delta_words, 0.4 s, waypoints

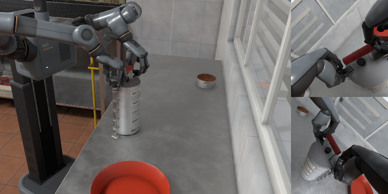R -107 498 1037, 0 100 0, 100 0 -3, 19, tips 16 29 123, 25 65 124, 6 65 124, -13 40 62. L -24 498 1159, 0 100 1, -90 0 44, 19, tips 17 -30 123, 25 -65 124, 6 -65 124, -13 -41 62. Base. Camera 764, 2 47 88, 100 -3 0

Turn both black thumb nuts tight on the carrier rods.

R right 2 up 1 cw 42 close 15t504523492i499491498m500490496r500500496 L left 1 up 1 away 1 cw 39 close 15t502473490i499512496m500515494r500499495 B500500500
